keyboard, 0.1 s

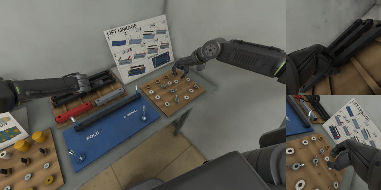R 182 419 481, 0 100 0, -79 0 61, 20, tips 13 23 104, 20 55 105, 5 55 105, -8 34 55, -17 33 50. L -305 508 455, -8 99 11, 56 14 -81, 28, tips 13 -19 105, 20 -59 105, 6 -59 105, -8 -33 56, -18 -33 50. Base. Head -20 50. Camera 540, 0 77 64, 100 0 0

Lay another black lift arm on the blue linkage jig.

L> w1
